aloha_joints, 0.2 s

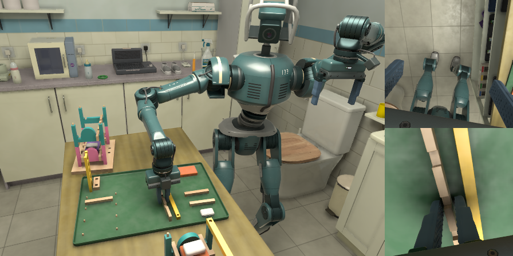R joints 56 71 -68 87 -100 80 1, 445 -456 23, 0 0 -100, -25 97 0, 17. L joints 134 12 -112 67 -46 98 -130, 477 62 406, 0 0 -100, 0 -100 0, 110. Torso joints 412. Base. Camera 1202 -458 691, -88 11 -45, 11 99 4
[2.347, 0.214, -1.957, 1.174, -0.810, 1.715, -2.277, 1.00, 0.985, 1.231, -1.180, 1.519, -1.749, 1.391, 0.017, 0.15, 0.412, 0.000, 0.000, 0.000]

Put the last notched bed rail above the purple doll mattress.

[2.347, 0.214, -1.957, 1.174, -0.810, 1.715, -2.277, 1.00, 0.980, 1.229, -1.182, 1.516, -1.751, 1.384, 0.016, 0.15, 0.412, 0.000, 0.000, 0.000]
